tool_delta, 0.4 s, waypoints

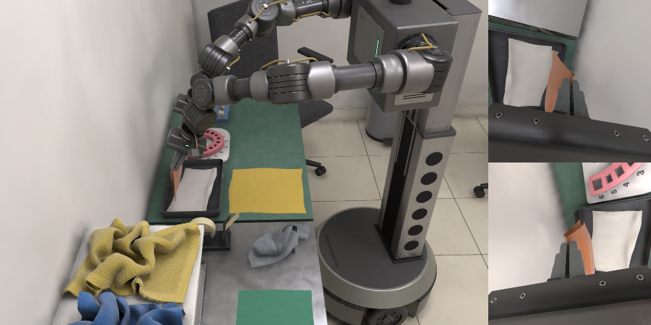R -253 906 1311, -46 89 2, 89 46 -1, 2. L -253 905 1119, -46 89 1, -89 -46 1, 2. Base. Camera 1096, -3 63 78, 100 5 0

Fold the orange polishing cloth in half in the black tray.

R495479528504500500498 L506522527496500500498 B500500500
